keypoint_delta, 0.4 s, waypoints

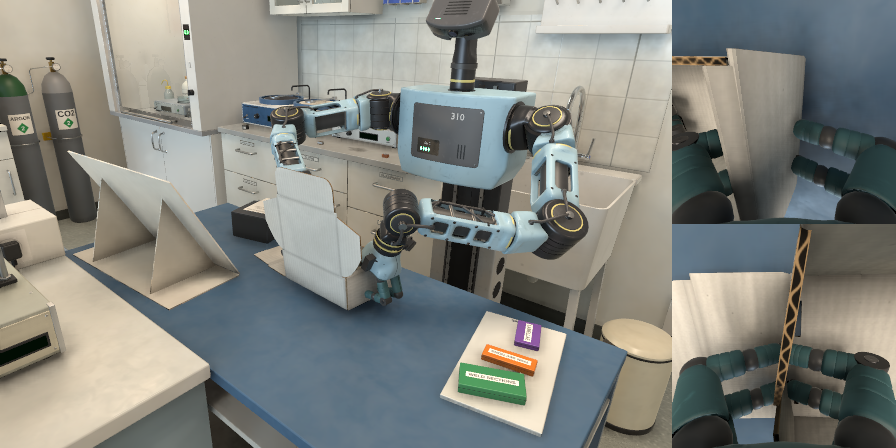R -71 534 1013, 6 100 6, 66 0 -75, 0, tips 18 -7 107, 19 6 106, -19 9 105, -19 -5 104. L 70 506 860, -24 93 27, 61 36 -70, 14, tips 19 15 106, 19 -16 107, -19 -16 107, -19 14 105. Base. Camera 1407, 0 38 93, 100 -1 0

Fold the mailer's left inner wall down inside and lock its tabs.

R500507500500500502500500502t500505497i500492496m500494497r500504499 L505514494481490519499498499t500499498i500506494m500506495r500498500 B500500500
